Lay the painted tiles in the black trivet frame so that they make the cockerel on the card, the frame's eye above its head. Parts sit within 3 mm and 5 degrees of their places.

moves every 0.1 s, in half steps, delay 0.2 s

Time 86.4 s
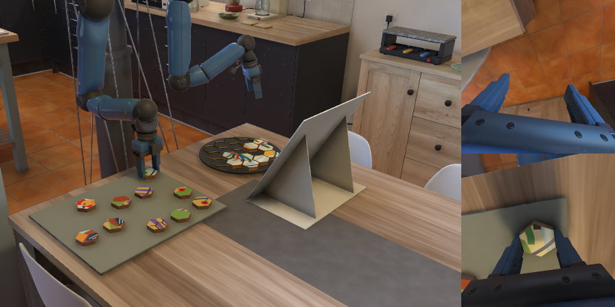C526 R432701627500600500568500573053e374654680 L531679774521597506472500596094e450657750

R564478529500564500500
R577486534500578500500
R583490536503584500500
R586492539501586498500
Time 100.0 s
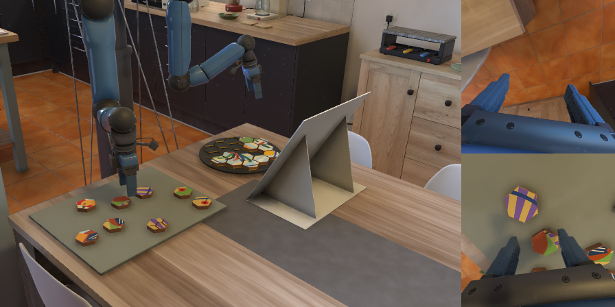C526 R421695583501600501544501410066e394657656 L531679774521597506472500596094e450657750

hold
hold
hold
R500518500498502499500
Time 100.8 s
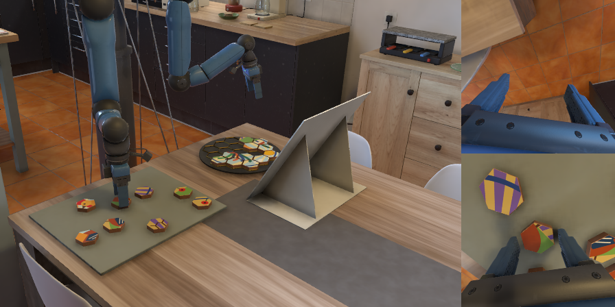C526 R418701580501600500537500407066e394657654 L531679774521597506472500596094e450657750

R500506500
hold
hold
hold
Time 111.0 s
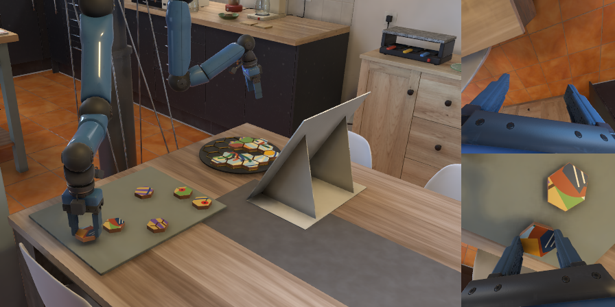C526 R403698533500600500600500492053e396641613 L531679774521597506472500596094e450657750

R570486589500446500500
R576492599500442500500
R577494600503440500500
R578496603503438500500
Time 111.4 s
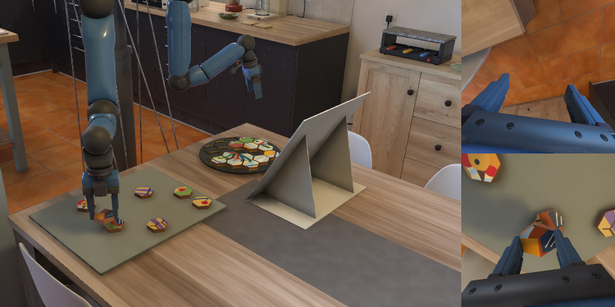C526 R415693548500600499597500522053e399648625 L531679774521597506472500596094e450657750

R578498603501436498500
R578500603501438498500
R580500602501438498500
R580500602500438500500
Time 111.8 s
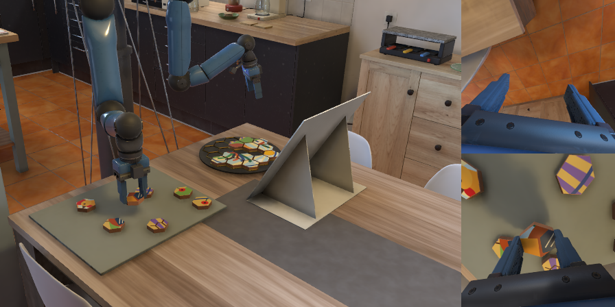C526 R432692570500600499577500564053e401654641 L531679774521597506472500596094e450657750

R579500601502438501500
R578502603503438500500
R579502604501438498500
R580500602501438498500
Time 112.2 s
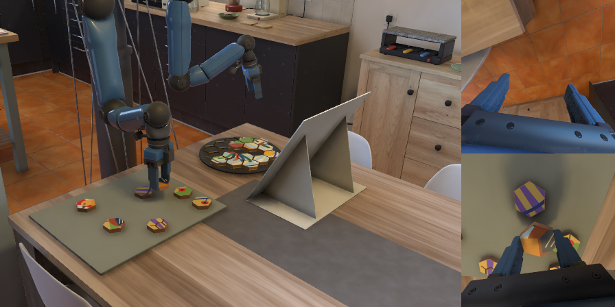C526 R449692592500600499540501592053e401656652 L531679774521597506472500596094e450657750

R580498602501438498500
R579500601501438498500
R579500601501438498500
R580500602503438500500
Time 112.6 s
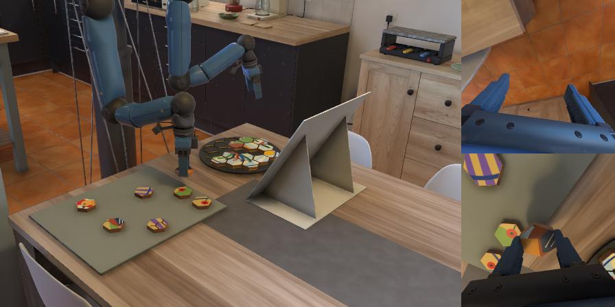C526 R466692615500600499494501600053e402656657 L531679774521597506472500596094e450657750

R580500602503436500500
R580500602501438498500
R580500602501438498500
R581502605500438500500
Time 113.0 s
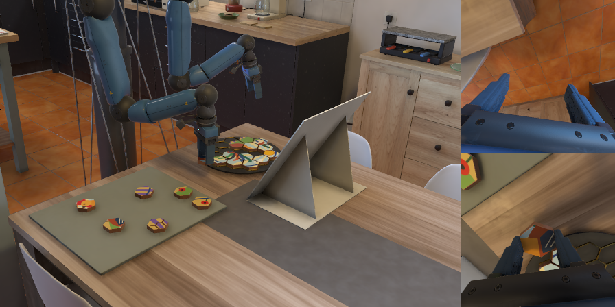C526 R483692637500600500449500586053e409655659 L531679774521597506472500596094e450657750

R580506602500438500500
R575508596501442498500
R567510587501448498500
R552512567501460498500
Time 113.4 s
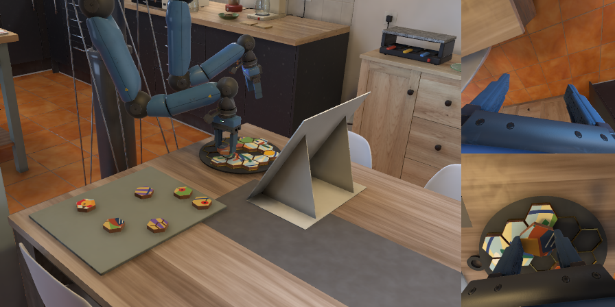C526 R500693659499600499416500554053e423652663 L531679774521597506472500596094e450657750

R534514544501474498500
R519510522501486498500
hold
hold
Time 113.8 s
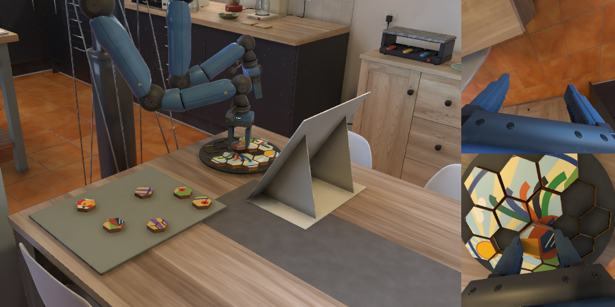C526 R511695674500600500403500526053e432647667 L531679774521597506472500596094e450657750

hold
R501518498
R504534498
R501530498
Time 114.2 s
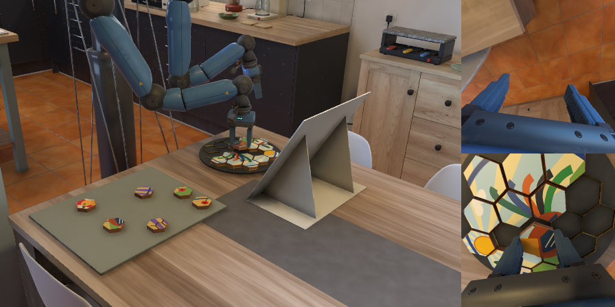C526 R512696674501600500403500524053e433647667 L531679774521597506472500596094e450657750

R500518500500500500513
hold
hold
hold
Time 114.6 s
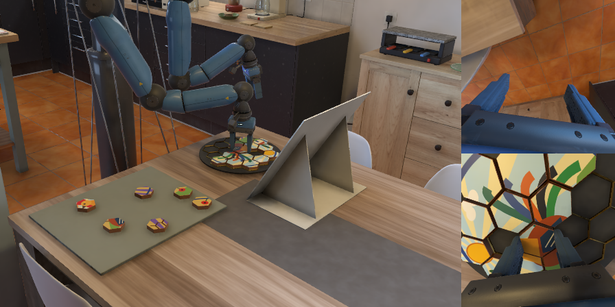C526 R512702674500600500403500524053e433647667 L531679774521597506472500596094e450657750

R500500500
hold
hold
hold
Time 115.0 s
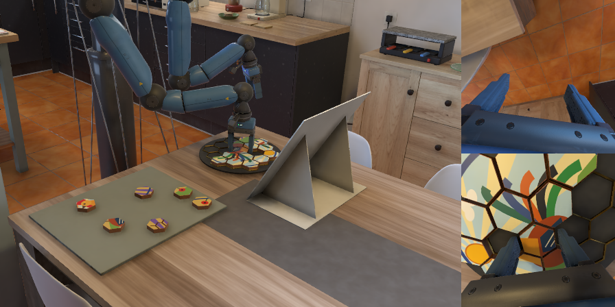C526 R513702674500600500403500524066e433647667 L531679774521597506472500596094e450657750

R500476497
R496456492500504500500
R482458474500520500500
R466470449500540500500
R453480423500558500500
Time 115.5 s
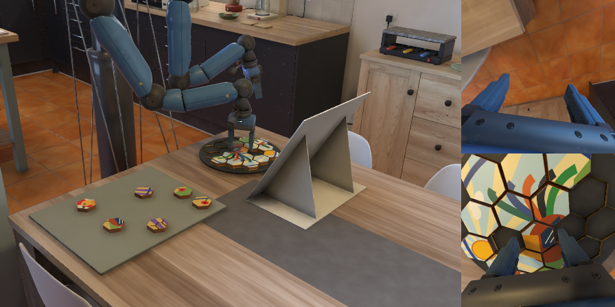C526 R512697673500600500403500525066e433647667 L531679774521597506472500596094e450657750

R442488408500570500500
R437494398502578501500
R435498394502582501500
R434502396499582502500
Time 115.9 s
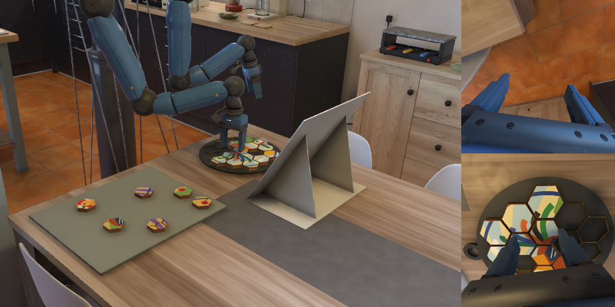C526 R503692658501600500421501562066e424651662 L531679774521597506472500596094e450657750

R434502396499580502500
R435500394499580502500
R435500394499582502500
R435504394499582502500
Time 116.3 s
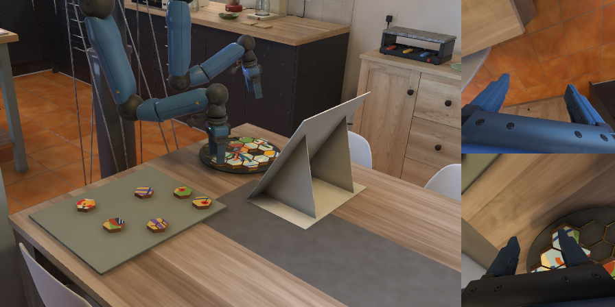C526 R488692635501600501472500596066e414654657 L531679774521597506472500596094e450657750

R436506396499580502500
R438508400500576500500
R444510409500568500500
R460514431499552502500
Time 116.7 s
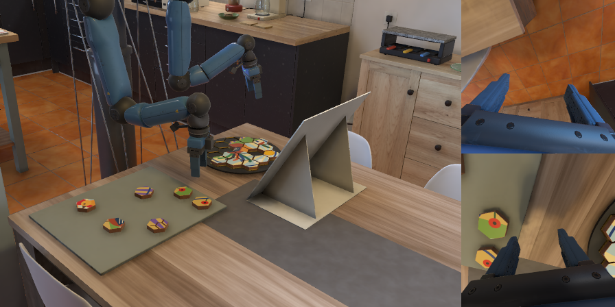C526 R474693612501600500533499595066e409655653 L531679774521597506472500596094e450657750

R474516455499534502500
R487510477499518502500
hold
R500500500
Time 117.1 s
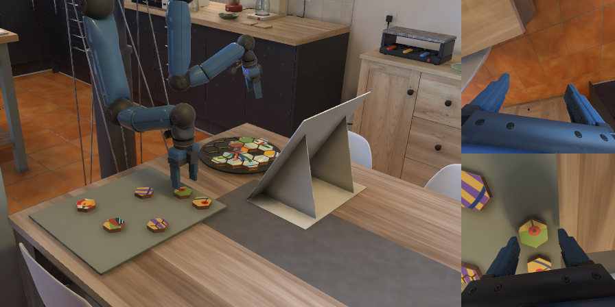C526 R465696597501600501567499574066e407655649 L531679774521597506472500596094e450657750

hold
R500502500
R500518500500502500500
R500534500
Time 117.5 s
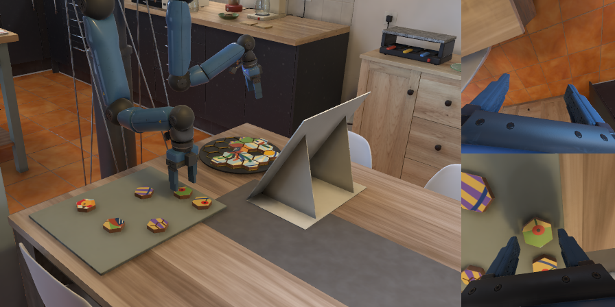C526 R464696596500600500569500572066e407655649 L531679774521597506472500596094e450657750

R500530500500502500500
R500518500498502499480
R499510502
R499506502
